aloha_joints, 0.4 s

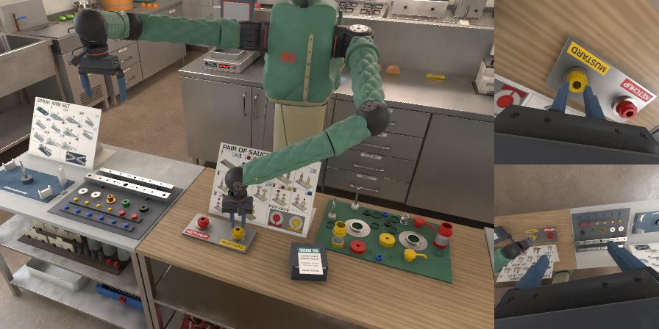R joints 107 56 -93 79 97 -103 23, 864 -517 584, 0 0 -100, 0 -100 0, 110. L joints 80 11 -109 79 84 -68 80, 800 -115 75, 0 0 -100, 17 -98 0, 28. Torso joints 777. Base. Camera 1820 171 1044, -81 -20 -55, -24 97 0
[1.400, 0.192, -1.899, 1.371, 1.458, -1.179, 1.405, 0.26, 1.874, 0.980, -1.618, 1.380, 1.691, -1.797, 0.409, 1.00, 0.777, 0.000, 0.000, 0.000]

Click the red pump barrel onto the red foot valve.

[1.476, 0.314, -1.898, 1.523, 1.481, -1.205, 1.403, 0.51, 1.874, 0.979, -1.617, 1.380, 1.691, -1.798, 0.410, 1.00, 0.777, 0.000, 0.000, 0.000]
